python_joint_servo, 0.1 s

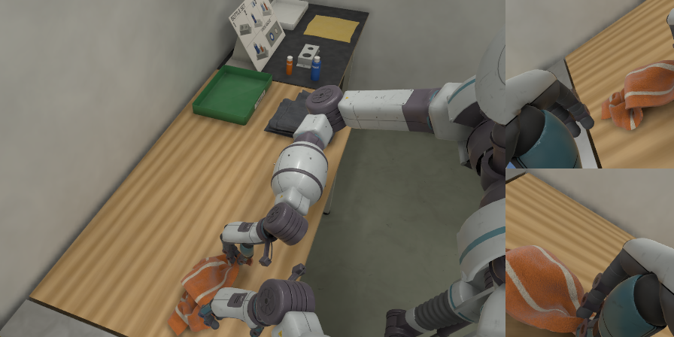R joints 81 30 -91 117 21 -97 102, 612 6 97, 8 -2 -100, 96 -27 8, 0, tips 22 45 154, 31 65 155, 6 63 156. L joints 63 70 -61 135 39 -69 60, 547 241 187, 0 -1 -100, -99 14 0, 71, tips 22 -13 153, 30 -104 155, 6 -104 154. Torso joints 514. Base. Camera 398 674 1136, 17 -69 -70, -97 -24 0
right.servo_j([1.412, 0.521, -1.597, 2.037, 0.370, -1.687, 1.779])
right.gripper.move(0.000)
right.move_thumb(0.022, 0.045, 0.154)
right.move_index(0.031, 0.065, 0.155)
right.move_middle(0.006, 0.063, 0.156)
left.servo_j([1.099, 1.222, -1.063, 2.360, 0.676, -1.202, 1.040])
left.gripper.move(0.071)
left.move_thumb(0.022, -0.013, 0.153)
left.move_index(0.030, -0.104, 0.155)
left.move_middle(0.006, -0.104, 0.154)
torso.move(0.514)
base.move(0.000, 0.000, 0.000)

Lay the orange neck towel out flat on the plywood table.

right.servo_j([1.413, 0.523, -1.598, 2.039, 0.370, -1.680, 1.773])
right.move_thumb(0.024, 0.073, 0.143)
right.move_index(0.029, 0.048, 0.148)
right.move_middle(0.007, 0.053, 0.150)
left.move_thumb(0.022, -0.012, 0.154)
